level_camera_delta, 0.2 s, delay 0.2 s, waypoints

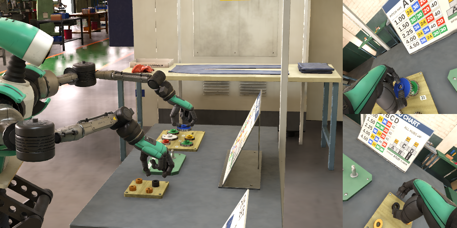R -57 563 1567, 1 98 18, 100 0 -4, 35, tips 15 22 124, 24 72 125, 6 72 125, -10 40 66, -21 39 60. L 41 541 2019, 0 100 0, -100 0 -8, 10, tips 18 -29 107, 18 -62 109, 6 -45 62, -10 -42 56, -22 -42 51. Camera 619, 0 23 97, 100 2 0

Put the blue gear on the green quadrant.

R500500499500499500501t500500500i500500500m500500500l500500500 L460500360499516501490t500492495i502514492m500501500r500500500l501501501
